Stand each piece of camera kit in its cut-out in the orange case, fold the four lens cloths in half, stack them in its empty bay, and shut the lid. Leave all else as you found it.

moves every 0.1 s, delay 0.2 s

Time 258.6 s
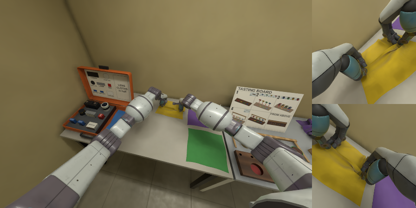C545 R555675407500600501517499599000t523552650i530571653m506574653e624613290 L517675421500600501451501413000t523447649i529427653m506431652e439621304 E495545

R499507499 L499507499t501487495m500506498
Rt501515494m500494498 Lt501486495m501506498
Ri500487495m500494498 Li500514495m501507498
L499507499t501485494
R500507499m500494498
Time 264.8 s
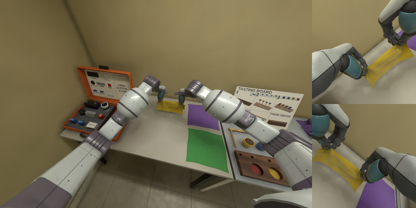C545 R548644398500600500502500600000t524551652i531570655m506570654e632603292 L508644405500600500465500406000t525447651i530428654m506439652e427623300 E495545

R485497487500492500500 L483497473499492501500e483509484
R485497486500492500500 L484498473499492501500e486510484
R485498486499492500500 L484498474499492500500
R484499486499492500500 L484500473499492500500m501504498
R483498487500492500500 L484499473499492501500
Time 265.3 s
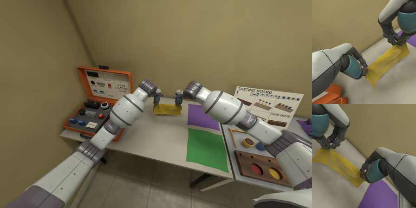C545 R542643392501600499489501599000t524551652i531570655m506570654e633602292 L500643393500600500477500403000t525447651i530428654m506439652e418629292 E495545

R483498487500492500500 L484498473499492501500
R483499487499491501500 L484498473499492500500
R482498487499491501500 L484499474500491500500
R481499488500491500500e499498503 L484500474500490501500
R480499489500490500500 L484500474499490501500
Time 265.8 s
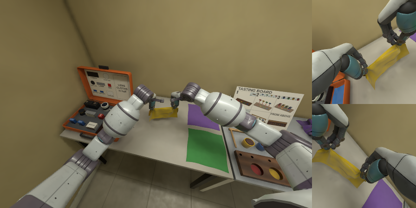C545 R533642385500600499474501597000t524551652i531570655m506570654e632603292 L492642380501600500491500400000t524447651i530428654m507439652e413634282 E495545

R480499490500490500500 L483499474499490500500
R478499491499489500500 L483500474499489500500
R477500491499489500500 L483500473499488501500e492507483
R476499492500489500500 L483500474499488501500e493506484
R476501491500489501500 L483500475500488501500e494507484
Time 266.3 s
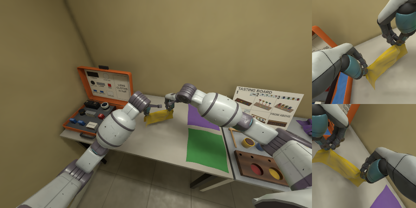C545 R522641380501600499457501590000t524551652i531570655m506569654e629603295 L483642366501600499511499401000t524447651i530428654m507439652e408639272 E495545

R475501491500488501500 L484501474499488500500m500504498e496508483
R476500491500488500500 L485500475499488501500
R479499493500490500500 L487500479500490501500
R484501494499493500500 L491501484500492501500t500480492
R490501497499496501500 L494501490
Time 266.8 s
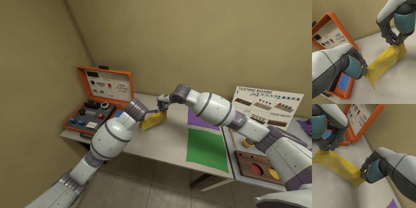C545 R510641376501600500440501580000t524551652i531570655m506569654e625604299 L475641354501600500531500405000t524447651i530428654m506440652e406642263 E495545

R494499499500498501500 L497499496499498500500
R498500500500499500500 L499501498499499500500
Lm500505497
hold
hold
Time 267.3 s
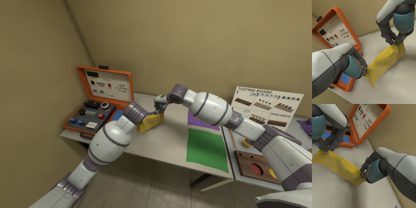C545 R507641375501600499437501577000t524551652i531570655m506569654e623604300 L473642351501600499535499406000t524447651i530428655m506439652e406643261 E495545

Lm501505498
hold
L500499501
Lt500480491i499519493
hold
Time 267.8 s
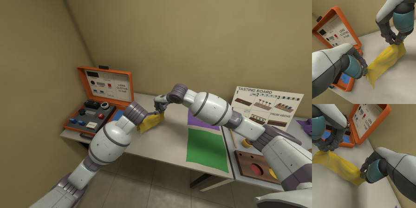C545 R507641375501600499437501577000t524551652i531570655m506569654e623604300 L473641351501600499535499406000t524447651i530428655m506440653e406643261 E495545

hold
Lt500479491
hold
Lm500505497
hold
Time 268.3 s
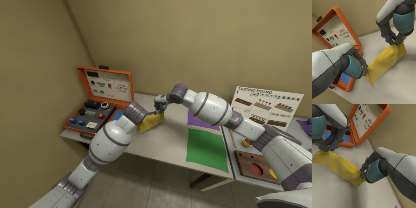C545 R507641375501600499437501577000t524551652i531570655m506569654e623604300 L473641351501600499535499406000t524447652i531429655m506440653e406643262 E495545

hold
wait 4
R496500501500497500500 L499500497500498500500
R491500502500495500500 L497500495500495500500
R485500503500492500500 L494501492500492500500
R481500503500491500500 L492501490500490500500
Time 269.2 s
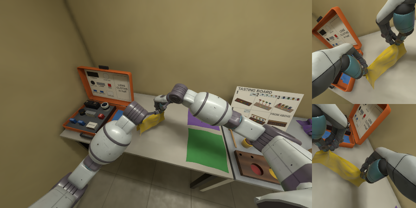C545 R505642375501600499434501575000t524551652i531570655m506569654e622604301 L473641350501600499538499407000t524447652i531429655m506440653e406644261 E495545

R479501503500490500500 L492502489500490500500
R479502503500490500500 L494500492500490500500e524514486
R480501504500490500500 L494501492500490501500e554527471
R476501505500489501500 L492502491500489501500e564529466
R473503506500488500500 L490504491500488501500e557522470
